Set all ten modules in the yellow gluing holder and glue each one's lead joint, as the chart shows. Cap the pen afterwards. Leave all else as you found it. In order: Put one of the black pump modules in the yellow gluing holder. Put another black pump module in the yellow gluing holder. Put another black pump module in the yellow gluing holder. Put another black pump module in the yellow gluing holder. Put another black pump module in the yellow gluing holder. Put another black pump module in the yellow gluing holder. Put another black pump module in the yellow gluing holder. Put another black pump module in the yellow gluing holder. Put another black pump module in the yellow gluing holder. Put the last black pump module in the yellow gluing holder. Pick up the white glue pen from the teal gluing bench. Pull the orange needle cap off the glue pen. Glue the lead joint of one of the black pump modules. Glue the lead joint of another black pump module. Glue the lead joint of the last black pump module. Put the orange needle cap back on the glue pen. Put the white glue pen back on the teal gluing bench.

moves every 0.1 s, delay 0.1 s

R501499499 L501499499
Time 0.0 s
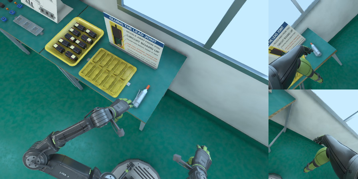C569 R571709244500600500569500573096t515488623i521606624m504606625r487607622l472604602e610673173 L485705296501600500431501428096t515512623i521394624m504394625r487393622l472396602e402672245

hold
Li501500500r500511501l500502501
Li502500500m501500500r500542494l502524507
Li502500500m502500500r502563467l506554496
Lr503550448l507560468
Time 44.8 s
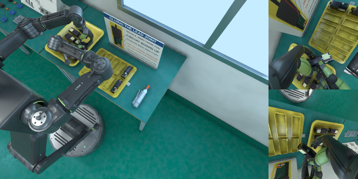C569 R413709402561553559433574503036t515521624i524571625m507572625r490540566l479539560e462658337 L417707409449581471431441457037t515478624i523426625m506426625r490457556l478458551e352673407

R504502501t500502500i500495500m500494500
Rt501501499i500498499m500498499l500500499
Rt501508498i499495499m499495498r500501498l501500498
Rt502516496i499493498m499493497r500500497l501500497
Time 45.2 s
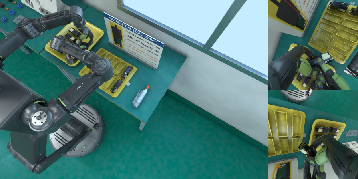C569 R414710403561553558433574503029t515523624i524567625m507567625r490540566l478539559e462659336 L418707409449581471431441457037t516478624i523426625m506426625r490457556l478458551e352673407

Rt502516496r500500497
Rt502516496i499491498m500492498r500500497l501500497
Rr500500497
Rr500500497l501500498
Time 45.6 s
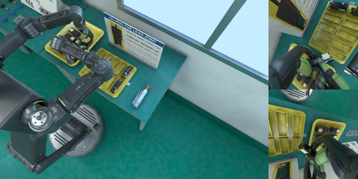C569 R414710403561553558433574503027t515525624i524567625m506567625r490540562l479539556e462659336 L418707409449581471431441457037t516478624i523426625m506426625r490457556l478458551e352673407

Rr500500497l500500498
Lt500485496i499509498m500508498
Rr500501497l500501498 Lt500495499i500503499m500503499
L500498499t500501500i500499500m500499500e502496500
Lt500503500i500497500m500497500e501496500
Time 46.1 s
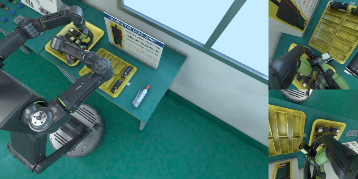C569 R414710403561553558433574503027t515525624i524567625m506567625r491540559l479539553e462659336 L418707409449581471431441457037t516478624i523426625m506426625r490457556l478458551e352673407

Rr499501499l500501499 Lt500504500i500496500m500496500
R499501499 L500498499
R498501499 L501495500m500498500e503490501
R496503498r500501499l500501499 L505490502t500503500m500501500r500501502l500500502e505484500
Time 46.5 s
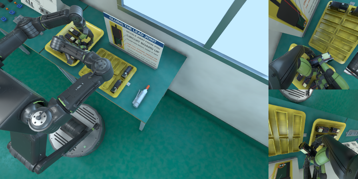C569 R415711403561553558433574503027t515525624i524567625m506567625r490541557l479541552e462659336 L418707409449581471431441457046t516482624i523422625m506421625r490457556l478458551e352671407

R497505496500501501500 L507486506500499499500m500501500r500503504l501502505e506483499
R507505493499504505500 L502489512501497496500t499502500r500502506l500502503e498492502
R521503492498507510500 L493494520501494492500r500501503l501502505
R534503490498511515500 L482503529502492488500r500500502l500500503
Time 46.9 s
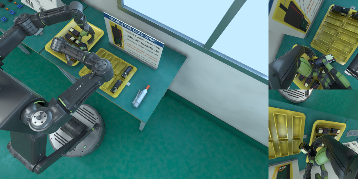C569 R415713402561555556431572505027t515525624i524567625m506567625r490542556l478542551e463661335 L420703413451582470431443456048t516484624i523421625m506422625r490460560l478459555e352666408

R541504488497513518500 L474511536502490485500r500500502l500500502
R544504488497514519500 L469515538502488484500l500500502
R544503488497515519500 L467516537502488484500r500500502
R544504487497515519500 L467517536503488483500r500500502
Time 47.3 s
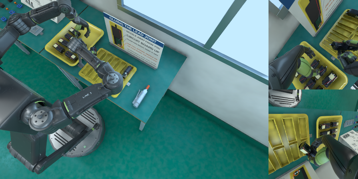C569 R431715397554572543417553516027t515525624i524567625m506567625r490542556l478542551e476666320 L411707427474591467428459444048t515485624i523421625m506422625r490460563l478460558e334672413

R545504487497514519500 L467517536503488483500r500500502l501501501
R545504487497514519500 L468517536502488483500r500500502e452515495
R546505487497514519500 L468518537502488484500
R546507487497515519500 L468519535503488484500
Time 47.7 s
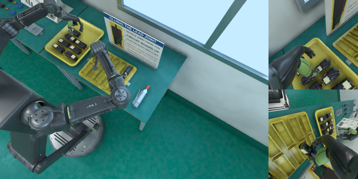C569 R450718392539587529410529533027t515525624i524567625m506566625r490542556l478542551e484670303 L399715443503595468431479430048t515485624i523421625m506422625r490460565l479461560e311681413

R544508488497514519500e505506476 L471520532503489484500
R538512490498513517500 L477519525502490486500
R530515492498511514500 L483519518501492490500
R518517494499507509500 L490517510501495494500
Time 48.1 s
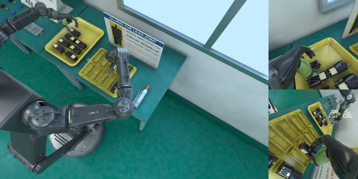C569 R468722387517596520414505550027t515525624i524567625m506566625r490542556l478542551e486673292 L388723458529592474441496419048t515485624i523421625m506422625r490460566l479461560e296687408

R509515496 L494514505501498497500
R503509498 L497507502
R500502499499500500500
hold
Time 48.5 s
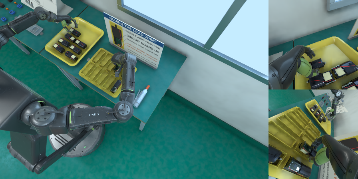C569 R473729385510598518417499556027t515525624i524567625m506566625r490542556l478542551e485677291 L385729461536590476445500417048t515485624i523421625m506422625r490460566l479461560e293690406

hold
hold
Rt500516496r500501500
hold
hold
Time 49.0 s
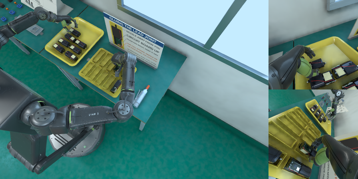C569 R473729385510598517417499556027t515525624i524567625m506566625r490542556l478542551e485677291 L385729461536590476445500417048t515485624i523421625m506422625r490460566l479461560e293690406

hold
R499500500501500501500 L500505501
R499503501502499502500 L501510502
R499507500 L501512501
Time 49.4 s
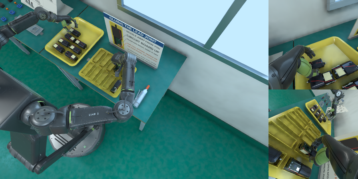C569 R473729386510598517417498556027t514525624i524566625m506567625r490543556l478542551e485677291 L385730462536590476445500417048t515485624i523421625m506422625r490460566l479461560e293690406

R499510499 L500511501
R500510499 L500510500
R500508499 L501508500
R499506499 L501506500
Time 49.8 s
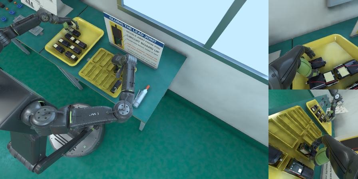C569 R472733386508598519416497555027t514525624i524566625m506567625r490543556l478542551e485680291 L385735463536590476444500417048t515485624i523421625m506422625r490460566l479461560e295692405

R499504499 L500504500
Rt502516496m500492497
hold
hold
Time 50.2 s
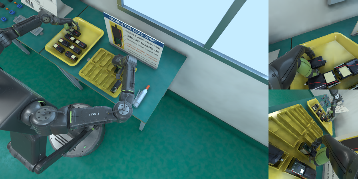C569 R472735386508598519417497555027t514525624i524566625m506567625r490543556l478542551e484681292 L386738463536590476445500417048t515485624i523421625m506422625r490460566l479461560e296693405

Rt501508499i499496499m500496499 Lt500495500i500511500m500510500
R500497499t499500500i499500500m499500500
Rt500498500i500502500m500502500 Li500505500m500505500
Rt500497500i500504500m500504500
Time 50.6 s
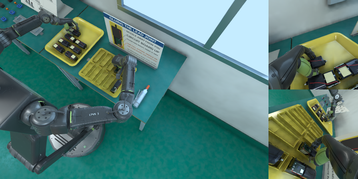C569 R472735386508598519417497555029t514523624i523567625m506567626r490543556l478542551e484680292 L386738463536590476445500417039t515483624i524429625m506429625r490460566l479461560e296693405

Rt500490500i501512500m500513500r500499502l500499501 Lt501488498i500504499m500504498r500500498l500500498
R499497499t501484500i500517500m500518500r500498504l501497503 Lt501480496i499509498m500508497r500500497
R498488500t501489500m500513500r500499503l500498505 Lt502478495i499510498m500510497r500500497l501500497
R497479502499501500500r500499506l500499503 L500497499i499512498m499511497r500500497
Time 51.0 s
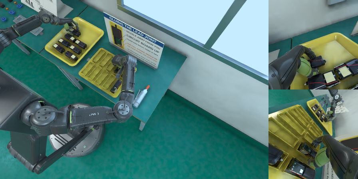C569 R472734386508598519416497555057t514511624i524582625m507583626r490541559l479539553e484680291 L386738463536590476445500417037t515481624i524429625m507429625r490460564l479461558e296693405

R495475505496506502500i500502500r500499505l500500502 L500491499r500500497l501499497
R492474509493512504500r500499505l500501503e501484513 L500483498501500500500t502479495r500500497
R486473514490516506500 L502476496503500500500t502478495r500500497l500500498
R481472519488519507500l500500502 L504472492506500499500r500499497l500500498
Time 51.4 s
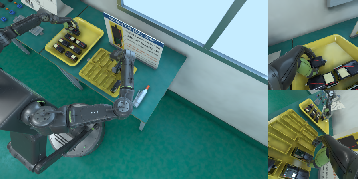C569 R470724389506599510424498565062t515508624i523586625m507585626r490540565l478540557e485676294 L386733462536590477445501417037t515481624i524429626m506429625r490460560l479460555e295692405

R478476522487521508500 L508470486512500498500
R476478525487522508500l501500501 L512469479517500498500
R475481525487522507500l501500501 L517473470520501498500r499499498l500499498
R474481525487522507500 L522477464522501497500
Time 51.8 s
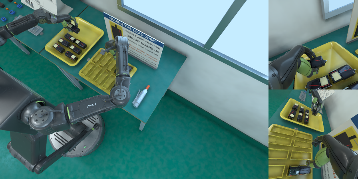C569 R459714398494599490447505584062t515508624i523586625m507585626r490540566l479540559e483669306 L390721457538592496445519419037t515481624i524429626m506429625r491459558l479460553e290690405

R475482524487521507500 L525481462523501497500
R475481524488521508500e482484532 L526483462523501497500i498511497r500498499l500499499
R475481524488521508500e480483531 L525484462523501497500
R475482524487521507500 L525485462523501497500e519525492
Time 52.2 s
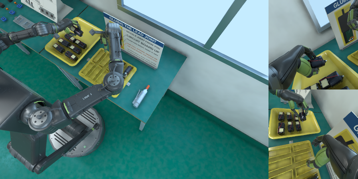C569 R448706408477594475474519595062t515508624i523586625m507585626r490540566l479539559e476663321 L401713442542587526446547430037t515481624i523429626m506429625r490457556l478459551e291696402

R474483524487521507500 L525486462523500497500e523525490
R474482523488521507500 L525484464523500497500
R475487520488520507500 L523488466521501498500
R476489517490517506500 L520488470519501498500
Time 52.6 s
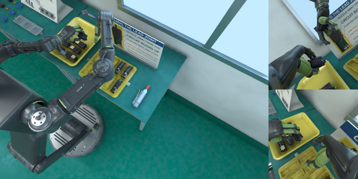C569 R436699419458585467500536593062t515508624i523586625m507585626r490540566l479539559e465657334 L411707427545572552448569450037t515481624i523429625m506429625r490457556l478458551e300707397

R479496510493512504500 L516490475515500498500
R483502504497506502500 L512493481511500498500
R491503500499503501500 L507496489506500499500
hold
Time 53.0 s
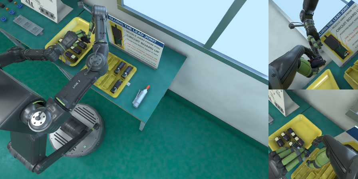C569 R427698423449579467512545589062t515508624i523586625m507585626r490540566l479539559e457655341 L417703419547559565450579465037t515481624i523429625m506430625r490457556l478458551e309715392

hold
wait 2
L499498499501500500500
R500499498
L500499499
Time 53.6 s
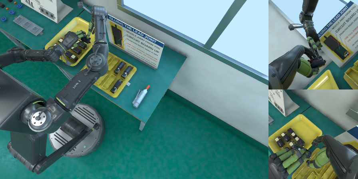C569 R427698423449579467512545588062t515508624i523586625m507585626r490540566l479539559e457656341 L417703419547558566450579465037t515481624i523429625m506430625r490457556l478458551e309715392

R500499498 Lt501478495m500510497
hold
hold
R495505495500499499500t500512500i500488500m500488500
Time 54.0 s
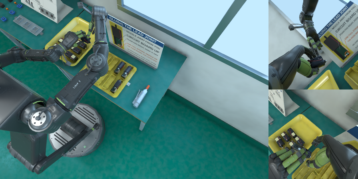C569 R427698423449579467512545588062t515508624i523586625m507585626r490540566l479539559e457656340 L418703419547558566450579466037t515481624i523429625m506429625r490457556l478458551e309715392

R490511492500499498500
R489514491500500498500t500511500i500488500m500487499
R490513492500500499500t500510500i500488500m500489499
R494509494t500509500i500495500m500494500
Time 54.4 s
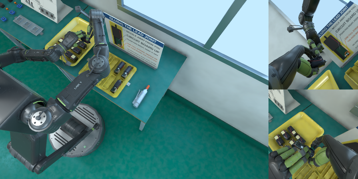C569 R424703420451580466513545588037t515520624i524572626m507572625r490540566l479539559e459658339 L418703419547558566450579466037t515481624i523429625m506429625r490457556l478458551e309715392

R497504496t500503500i500494500m500495500
Rt500501499i500497499m500499499
R499500498t501508498i499493498m499495498r500501498l500500499
Rt501515496i499492497m499493497r500500497l500500497
Rt501516496i499491498
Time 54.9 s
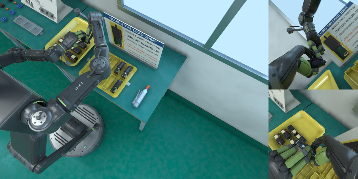C569 R423705419451580466513545588029t515524624i524567625m506567625r490540565l479540559e460659338 L417703418547559566450579466037t514481624i523430625m506430625r490457556l478458551e309715392

Rt501516496i499491498m500493498r500500497l501500498
Rr500500497l501501498
Rl501501498
Rm500492498r500500497l500500498
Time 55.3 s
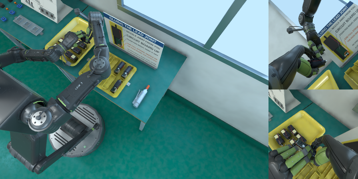C569 R422705419451580466512545588027t515525624i524567625m506567625r490540561l479540556e460659338 L417703419547558566450579466037t514481624i523430625m506430625r490457556l478458551e309715392

Rl500500498 Lt501483497i500508499m500508498
Rr500501497l500500498 Lt500494499i500503499m500503499
L500498499t500501500i500499500m500499500
Rr499501498l500501498 Lt500503500i499497500m500497500
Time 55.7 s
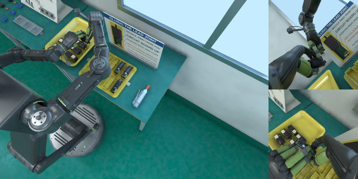C569 R422705419451580466512545588027t515525624i524567625m507567625r491540558l479540553e460659338 L417703419547558566450579466037t514482624i524430626m506429626r490457556l478458551e309715392

Lt500504500i499494500m500495500
R500499499 L499498497t501504500i500493500m500493500r500502504l500501504e500497503
R501500500r500502499 L498497495r500501504l500501503
R503502503 L495493491t501500500r500502507l501502505
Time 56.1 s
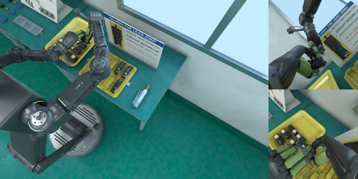C569 R422705419451580466512545588027t515525624i524567625m507567625r490541556l478541551e460659338 L417703418547558566450579466048t514487624i523424625m506424626r490457557l478459552e309715392

R505504503501499499500 L491491488499500500500t500498500r500501504l500500503
R510507494503494498500 L487492491495500501500r500500503l500500503
R515509482506488498500 L485497497490500501500t500498500r500500502l500500502
R522512473509483497500 L482503505485499502500r500500502
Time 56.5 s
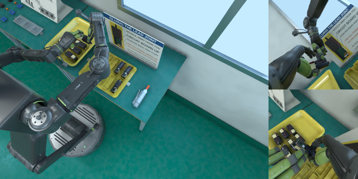C569 R425708420453581465510544590027t515525624i524567625m507567625r490543556l478541551e460660338 L414700415547561564450578463050t515486624i523422625m506421626r490459563l478460557e307714393

R526513467511480496500e530510469 L479510511481499502500r500500502l501500501
R526513465512478496500e529510465 L480513514480499502500r500500502l501500501
R524512465512478497500e526511463 L482516517479499503500r500501501
R523511464512478497500 L485517518479499503500l500501501
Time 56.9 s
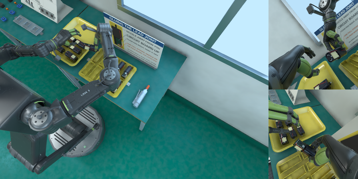C569 R436714407468589468485529595027t515525624i524567625m507567625r490543556l478541551e472665325 L405705418545576547448565444049t515485624i523422625m506421626r490459565l479460558e299710395

R523510464511478496500 L488518518479499502500
R522509462511478496500 L492518518478499502500
R519506462511478496500 L495518518479499503500
R517504461511478496500 L497518518479499503500
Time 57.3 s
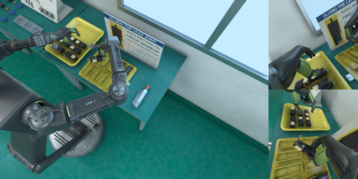C569 R446719392483596476456514589027t515525624i524567625m507567625r490543556l478541551e482670308 L400713426541589521447542426049t515485624i523422625m506421626r490460566l479461559e293704397

R516502461511478496500 L499520516479499502500
R515503460511478497500 L500519514480498502500
R514505461511478497500e506502464 L500518511481499502500
R512508466510480497500e504501468 L500516508485499501500
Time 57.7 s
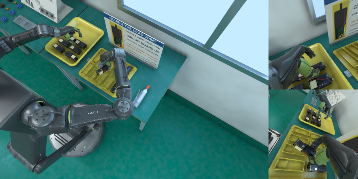C569 R454721376494599490430504572027t515525624i524567625m507567625r490543556l478541551e486673291 L400722432538592493447515416049t515485624i523422625m506421626r490460566l478461559e295701400

R509511472508483497500 L499514505490499501500
R505514481505488498500 L499511502495500501500
R503514490503494499500 L500507500
R501509496 L500504499500500500500
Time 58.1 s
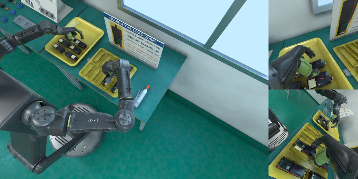C569 R459726365500600502415499553027t515525624i524567625m507567625r490543556l478541551e487674279 L400728434536590478448500415049t515485624i523422625m506421626r490460566l478461559e297702401

hold
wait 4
R499499500
hold
R499499500
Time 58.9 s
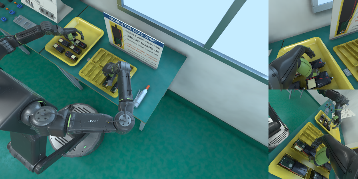C569 R459729364500600503414499552027t515525624i524567625m507567625r490543556l478541551e487675278 L400730434536590478448500415049t515485624i523422625m506421626r490460566l478461559e297702400

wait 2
R499501500501501501500 L499504501
R499503500502501502500 L499510503
R500507500501501502500 L499512502500499500500
R500509500 L500511501
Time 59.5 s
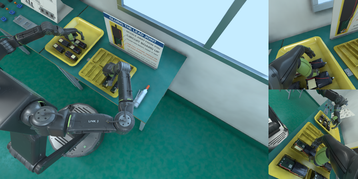C569 R459730364498600504415497552027t515525624i524567625m507567625r490543556l478541551e487675278 L400732435536590478448500415049t515485624i523422625m506421626r490460566l478461559e297703400

R499510499 L500510501
R499509499m499492496 L500508501e500500500
R499506500 L500506500
R499503500 L500504500
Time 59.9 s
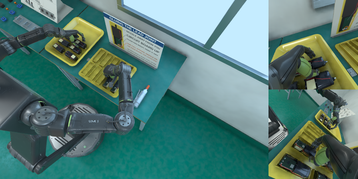C569 R459734364498600504415496553027t515525624i524567625m507566625r490543556l478541551e487677278 L400736435537590478448500414049t515485624i523422625m506421626r490460566l478461559e298704399

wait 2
R499499499
hold
Rt501512497i499494498m500494498 Lt500494500i500506500m500506500
Rt500504499i500498499m500498499 Lt500498500i500501500m500502500
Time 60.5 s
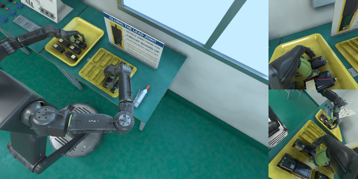C569 R459735365498600504415496553027t515525624i524567625m506566624r490543556l478541551e487678278 L400738436537590478448500414049t515485624i523422625m506421626r490460566l478461559e298704399

R500498499t500499500i500501500m500501500 Lt500491499i500504500m500505499r500500499l500500499
Rt500497500i500503500m500503500 Lt501483497i500508499m500508498r500500497l501500497
Rt500496500i500505500m500505500 Lt500496500i500505500m500505500r500500501l500500501
R499498500t500483500i500518500m500517500r500500503l500500503 Lt500497500i500502500m500502500r500500501l500500501
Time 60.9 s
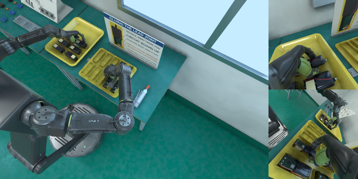C569 R459735364498600504415496553031t515522624i524568625m506568625r490543556l478541551e487678278 L401738436537590478448500414038t515479624i524426625m506426625r490460565l479461558e298704399

R499497500t500486500i500516500r500499504l500499503 Lt501488498i499505499m500506498r500499499l500499500
R498488501t500491500m500511500r500498507l501498506 Lt502479495i499509498m499509497r500500497l501499497
R497479503500501500500r500499504l500498504 L499498500t502479495r500500497
R496474508497506501500r500501503l500500503 L499492500t502478495i499511498m499511497r500500497l501499498
